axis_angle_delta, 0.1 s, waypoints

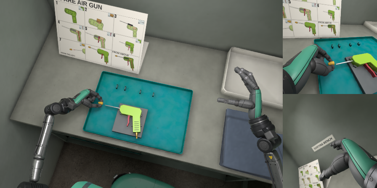R 558 -99 361, 26 96 -11, 90 -20 38, 96, tips 15 -12 123, 21 106 124, 4 106 125, -13 107 122, -28 104 102. L 438 383 47, 9 -69 -72, -99 -13 0, 0, tips 15 -37 124, 16 -60 125, 7 -45 62, -10 -43 56, -22 -42 51. Camera 159 75 1087, 35 12 -93, 33 -94 0

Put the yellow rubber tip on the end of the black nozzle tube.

right position: 0.0 0.0 0.0; rotation: -0.03 -0.86 -0.50 0.1
left position: -0.2 0.2 -0.8; rotation: -0.20 0.28 0.94 0.1; gripper: 0.0; thumb: 0.3 -1.2 -0.4; index: 0.2 1.1 -0.4; middle: 0.0 0.0 0.0; ring: 0.0 0.1 0.0; little: 0.0 0.0 0.0
